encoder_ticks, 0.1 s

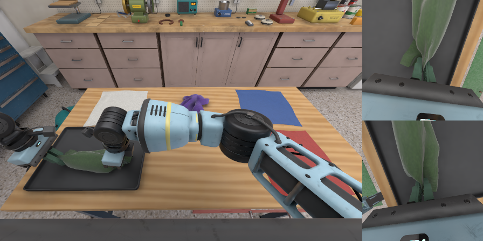R joints 96 -14 -89 76 73 -77 1, 386 215 894, 1 24 -97, 100 -1 1, 7. L joints 82 84 -74 110 96 -72 -67, 389 420 893, 0 -25 -97, -100 1 0, 6. Torso joints 449. Base. Head 0 49. Camera 167 0 1360, 66 0 -75, 0 -100 0
3136,1888,1036,2913,2881,1170,2054,7,2978,3007,1206,3305,3140,1228,1280,6,449,0,0,2048,2047,2602

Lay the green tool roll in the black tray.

3135,1888,1036,2912,2881,1169,2054,6,2978,3007,1206,3305,3141,1227,1280,6,449,0,0,2048,2048,2601
